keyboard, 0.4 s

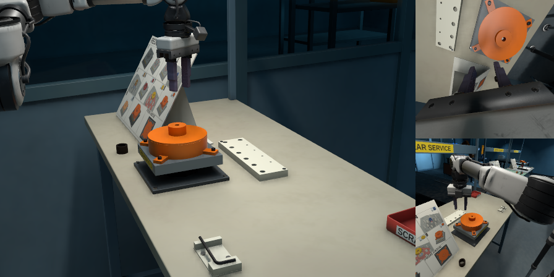R -77 281 1221, -1 100 0, -58 0 -82, 40. Base. Camera 490, -1 33 94, 100 3 0

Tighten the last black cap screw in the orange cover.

> a3 r4
